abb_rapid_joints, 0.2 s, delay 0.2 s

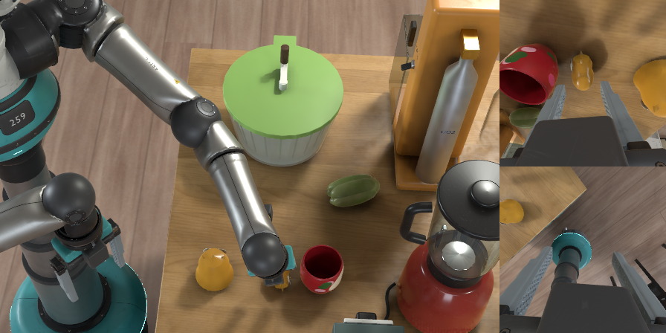R joints 98 31 -83 100 -81 100 -110, 397 -68 282, 0 0 -100, 0 -100 0, 80. L joints 68 15 -66 40 48 -104 -13, 502 235 80, -20 35 -91, -57 -80 -18, 46. Torso joints 389. Camera 995 -282 1418, -43 39 -82, 67 74 0
T_ROB_R: MoveAbsJ [98.1,31.4,-83.0,100.2,-81.1,99.6,-110.1], vmax, fine, tool0;
T_ROB_R: g_MoveTo 80.0;
T_ROB_L: MoveAbsJ [68.2,15.1,-65.6,40.2,47.7,-104.0,-13.3], vmax, fine, tool0;
T_ROB_L: g_MoveTo 46.2;
Set_torso [388.6];

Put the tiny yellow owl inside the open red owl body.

T_ROB_R: MoveAbsJ [98.1,31.3,-83.0,100.1,-81.1,99.7,-110.1], vmax, fine, tool0;
T_ROB_L: MoveAbsJ [65.6,16.1,-65.6,39.8,47.0,-101.0,-13.7], vmax, fine, tool0;
